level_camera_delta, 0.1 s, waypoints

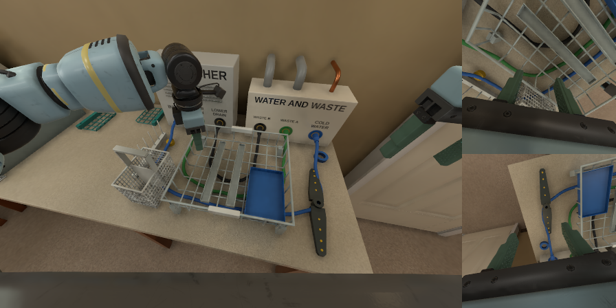R 306 191 164, -1 100 1, -98 -1 17, 74. L -104 333 341, -1 100 1, 30 1 -95, 53. Base. Camera 501, 0 76 65, 100 0 0

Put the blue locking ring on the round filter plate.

R501500500500500500500 L501501500500501499500 B493455501
